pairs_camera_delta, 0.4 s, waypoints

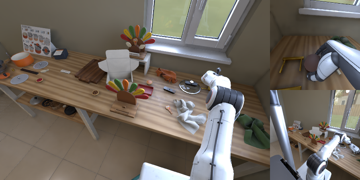R 698 55 992, 33 34 88, 75 48 -46, 59, tips 21 11 176, 21 120 178, 9 62 105, -14 57 94, -30 56 84. Base. Camera 1599, 0 -69 -72

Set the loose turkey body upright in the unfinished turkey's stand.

position x=+1 y=-6 z=-6 grip=-17 thumb thumb_x=+2 thumb_y=+33 thumb_z=-4 index index_x=+3 index_y=-31 index_z=-4 middle middle_x=+0 middle_y=+0 middle_z=-8 ring ring_x=+0 ring_y=+0 ring_z=-7 little little_x=+1 little_y=+1 little_z=-7 | base forward=+0 left=+0 turn_left=+0.0
